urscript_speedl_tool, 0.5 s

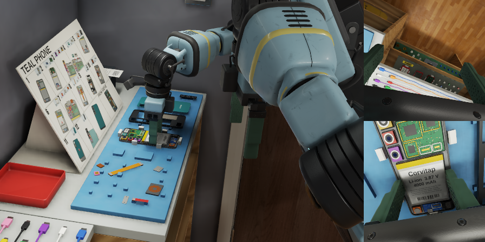R -24 714 1324, 0 100 -1, 16 1 99, 59. L 129 409 784, 0 100 0, 10 0 -99, 110. Base. Camera 744, 3 45 89, 100 -7 0

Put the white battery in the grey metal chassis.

speedl(in_tool([0.000, 0.000, 0.002, -0.01, 0.00, -0.02]), a=5) # right
rq_move(95) # right
speedl(in_tool([0.000, 0.000, 0.000, 0.00, 0.00, 0.00]), a=5) # left
rq_move(0) # left
set_base([0.000, 0.000, 0.000])
